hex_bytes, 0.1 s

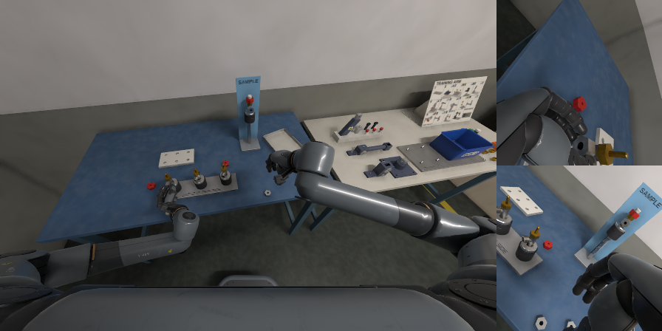R 99 485 337, -1 100 0, -37 0 93, 43, tips 17 17 123, 26 77 124, 6 76 124, -13 40 67. L -336 606 358, -18 1 98, 81 -57 15, 28, tips 18 -25 123, 25 -68 124, 6 -70 124, -14 -43 56. Base. Head 0 52. Camera 697, 0 79 62, 100 0 0

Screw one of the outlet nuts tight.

8008008008008008008DF8008008008008008008008008008008008008067F97EE7FC804581A297F880E800800800800800800800800800800800800800800800
